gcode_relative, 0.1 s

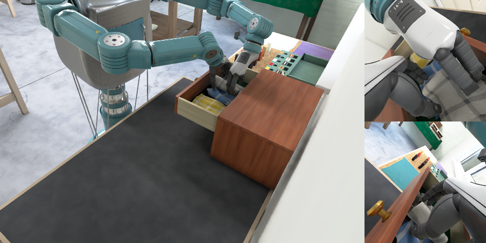R 539 107 151, 10 10 -99, -4 99 10, 59, tips 15 10 124, 21 83 125, 4 84 125. L 612 110 154, 5 11 -99, -3 99 11, 58, tips 15 -10 125, 21 -83 125, 4 -83 125. Base. Camera 926 -669 687, -43 61 -67, 78 62 6

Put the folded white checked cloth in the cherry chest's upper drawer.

T1 G91 G1 X-0.1 Y-1.6 Z0.2 A-0.5 B0.1 C0.1 S58.7
T2 G91 G1 X-0.4 Y-1.2 Z-0.4 A-0.3 B-0.2 C0.0 S58.8
